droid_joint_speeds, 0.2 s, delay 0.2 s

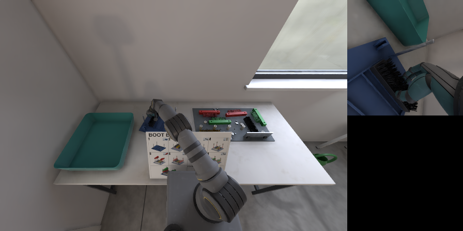R joints -36 65 -14 58 35 31 -69, 590 313 52, 22 -25 -94, 34 93 -17, 25, tips 12 21 104, 20 59 105, 5 59 105. Torso joints 580. Base. Head 0 50. Camera 17 160 748, 64 0 -77, 0 -100 0

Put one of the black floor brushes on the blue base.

[0.04, 0.09, 0.04, -0.16, 0.01, 0.07, -0.01, 0.87, 0.000, 0.000, 0.000, 0.000, 0.000, 0.000, 0.000, 0.000, 0.000, 0.000, 0.000, 0.000, 0.00, 0.00, 0.00]
